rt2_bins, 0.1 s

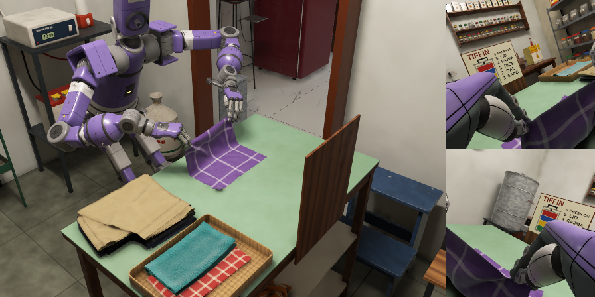R 564 -148 925, 30 48 -83, 81 33 48, 0, tips 12 46 124, 21 49 125, 1 52 127, -13 47 121. L 563 98 923, 30 -46 -83, -81 33 -48, 0, tips 15 -46 124, 22 -54 127, 3 -46 125, -12 -47 122. Base. Camera 1569 -1061 1766, -56 62 -54, 75 66 -2

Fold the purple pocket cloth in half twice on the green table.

0 135 128 129 127 134 128 255 128 128 128 128 128 128 128 128 128 128 128 128 135 128 128 128 133 128 254 128 128 128 128 128 128 128 128 128 128 128 128 128 128 128
